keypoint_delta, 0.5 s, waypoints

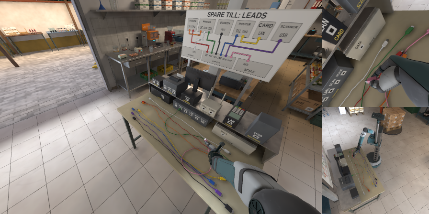R 322 685 389, -25 32 92, 74 68 -4, 0, tips 13 39 123, 17 57 126, 6 39 69. Base. Head 89 42. Camera 766, 0 67 74, 100 0 0

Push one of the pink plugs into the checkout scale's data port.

R485495529463542466470527479t506524489i505470485m500500500 B500500500
